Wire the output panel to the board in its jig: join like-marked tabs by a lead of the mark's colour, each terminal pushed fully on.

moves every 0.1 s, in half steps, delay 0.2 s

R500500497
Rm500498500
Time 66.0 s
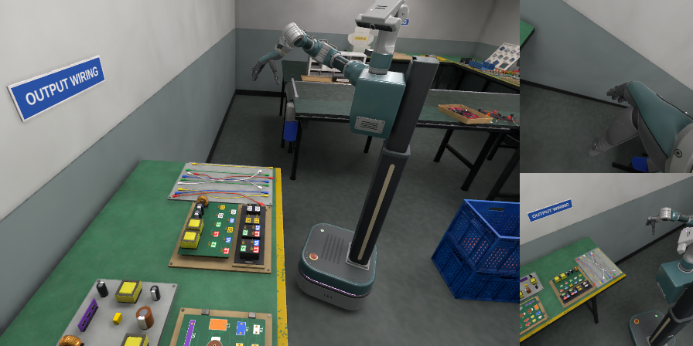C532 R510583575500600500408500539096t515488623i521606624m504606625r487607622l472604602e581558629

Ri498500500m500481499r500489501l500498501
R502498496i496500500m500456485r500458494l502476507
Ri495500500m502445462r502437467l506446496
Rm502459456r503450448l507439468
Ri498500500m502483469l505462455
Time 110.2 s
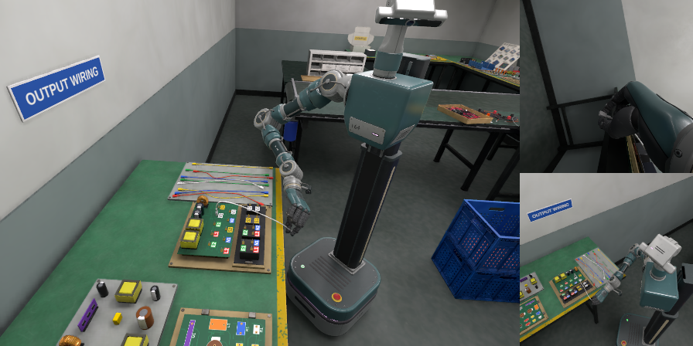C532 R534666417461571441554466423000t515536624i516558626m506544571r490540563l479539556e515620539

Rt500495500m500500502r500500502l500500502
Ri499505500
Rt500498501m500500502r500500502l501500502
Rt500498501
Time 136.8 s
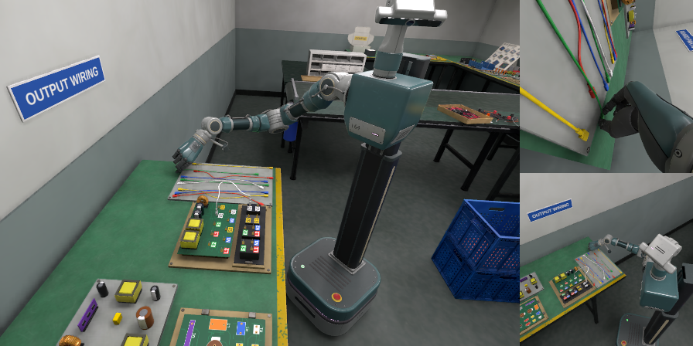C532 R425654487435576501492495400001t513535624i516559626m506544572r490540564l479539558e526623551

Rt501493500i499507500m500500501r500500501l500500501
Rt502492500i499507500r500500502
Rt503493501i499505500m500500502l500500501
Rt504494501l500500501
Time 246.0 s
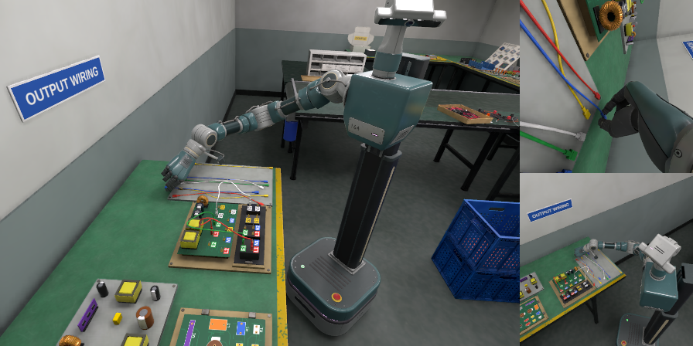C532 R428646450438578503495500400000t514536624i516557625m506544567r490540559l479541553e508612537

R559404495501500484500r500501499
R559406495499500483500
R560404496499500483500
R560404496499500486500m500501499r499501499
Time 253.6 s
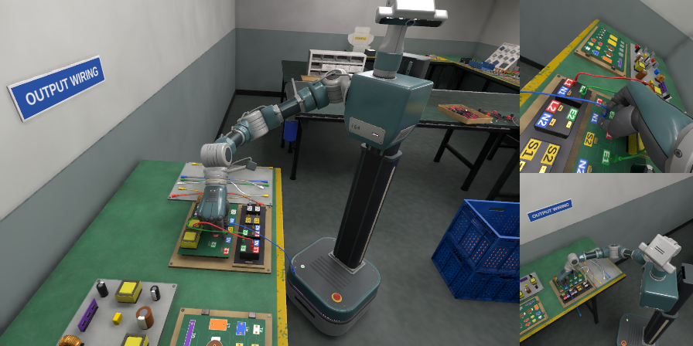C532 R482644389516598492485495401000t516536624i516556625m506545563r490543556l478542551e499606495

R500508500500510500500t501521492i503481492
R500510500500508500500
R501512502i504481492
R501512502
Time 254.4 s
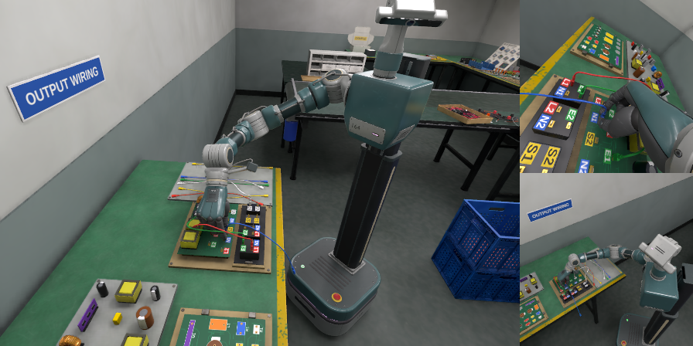C532 R481644389516598491480494402000t516536624i522555625m506545563r490543556l478542551e500607496

hold
hold
R502508499502488499500t502523491i498480490
R500510497500480500500t502524490i499479489
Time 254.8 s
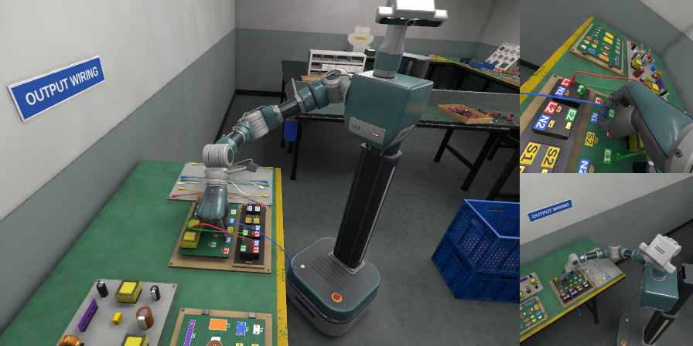C532 R481644389516598491480494402000t516536624i522555625m506545563r490543556l478542551e500607496

R500512500500484500500i499478489
R501514502
R501516502
R501518502
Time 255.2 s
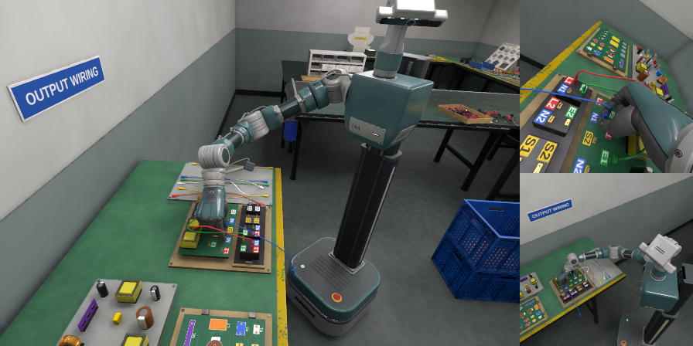C532 R481645389517598492489494401000t516536624i517555625m506545563r490543556l478542551e500606494

hold
R501516502503500500500
hold
hold
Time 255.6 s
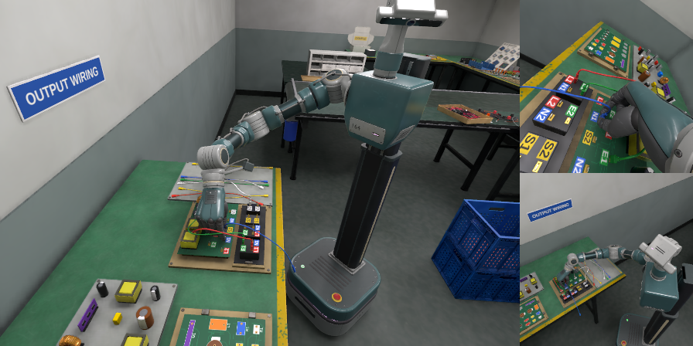C532 R481645389517598492490494401000t516536624i518555625m506545563r490543556l478542551e500607494

hold
hold
hold
R501516502t502528487i503474487
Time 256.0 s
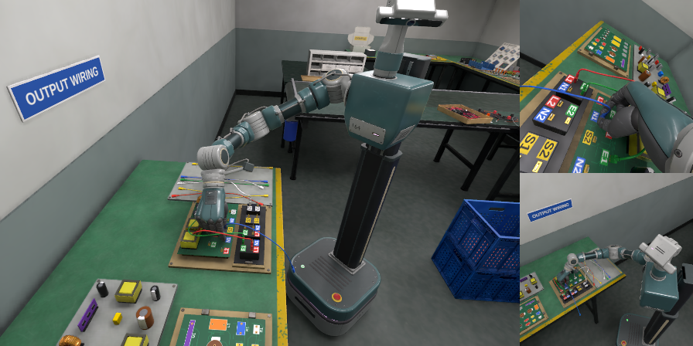C532 R481645389517598493490495401000t516536624i518555625m506545563r490543556l478542551e500607494

R501518502t503534484i504469483
R502520503t504534483i505469482
R501522502i506468482
Rt503535483
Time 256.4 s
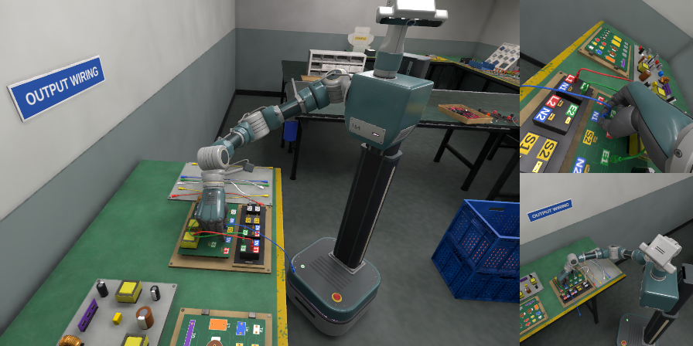C532 R481646389517598493490494401000t516537624i517555625m506545563r490543556l478542551e500607494

hold
hold
R501506502t503532485i506471484m500500501
R503494500t501519493i503484493m500500502r500498504l500499501
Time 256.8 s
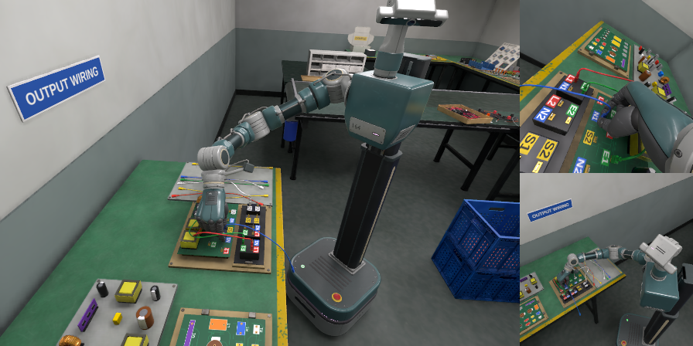C532 R481646389517598493490494401000t516536624i517555625m506545563r490543556l478542551e500607493

R503494500t499503499i500499499m500499506r501496506l500499505
Rt499497500i499505500m500499506r500498505l501498505
Ri498505501m500500506
Rt498497500i498504501m500501504r500500502l500500502
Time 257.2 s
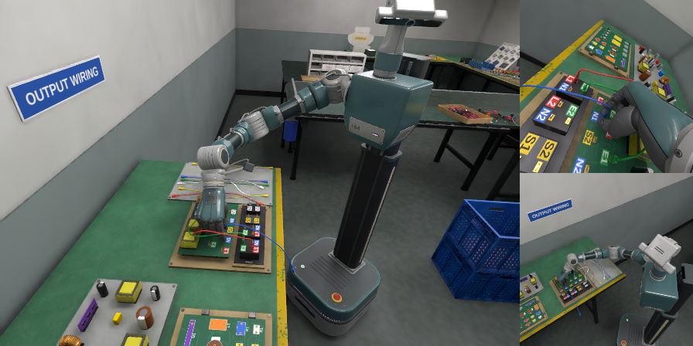C532 R481645389517598494490496401000t516535624i517557625m506544567r490540561l478541554e500606494

Rt499499500i499501500m500500502r500500502l500500503
Rm500500502r500500502l500500503
Rr500500502l501500504
R504496499500502503500m500500502r500500502l501499504
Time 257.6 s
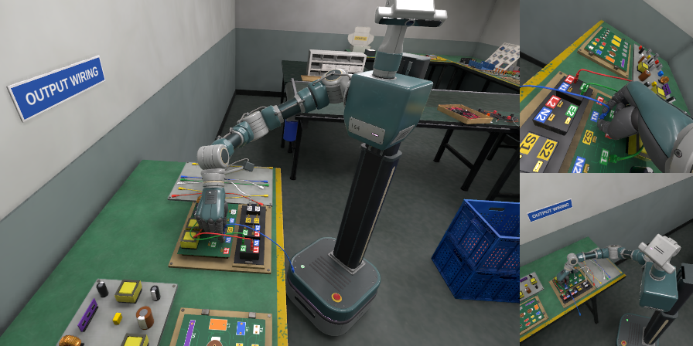C532 R481645389517598494489495401005t515533624i515561626m506545572r490540564l478540558e500606494

R505486504501506507500
R505482504502510509500m500499501
R502486503m500499501l500500499
R503496500500502503500
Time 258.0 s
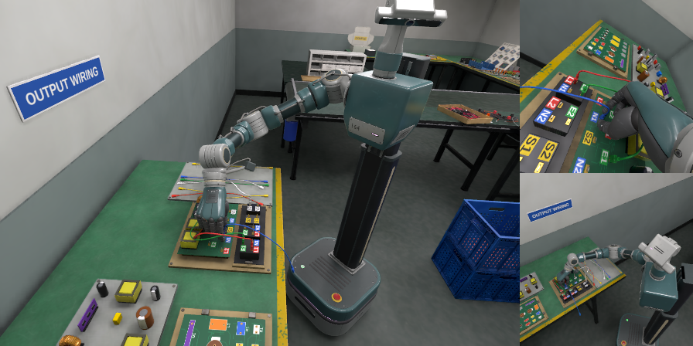C532 R481643390514599493487495401005t515533624i515561625m506544574r490540566l479539562e499606495

Rl500500498
R503500500
hold
hold
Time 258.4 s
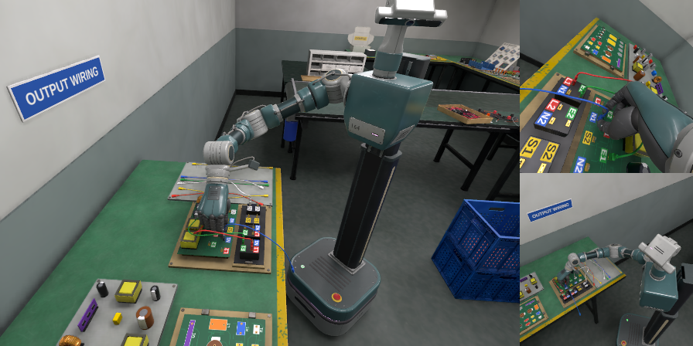C532 R481642390512599493485495401004t515533624i515561625m506543574r490540566l479539560e499606496

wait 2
R501480502t500497500i499504500
R501456502
R502428499t500497500
R505410496i500501500e483456488
